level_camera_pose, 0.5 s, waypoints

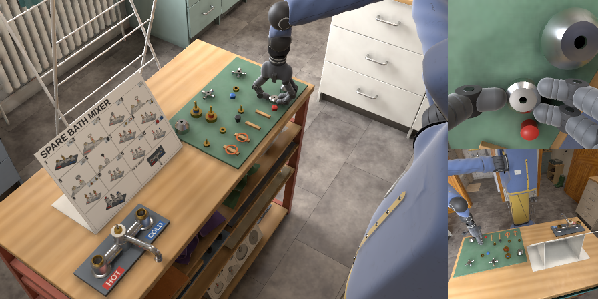R 176 1178 1312, 0 100 -1, 97 0 -26, 30, tips 0 -29 158, 15 24 160, -15 22 160. Base. Camera 1192, -1 74 67, 100 1 0
R544795578500600499597500474030t500500500i500500500m500500500 B500500500

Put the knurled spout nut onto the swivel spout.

R543791577500600499597500474013t500513495i500489495m500490495
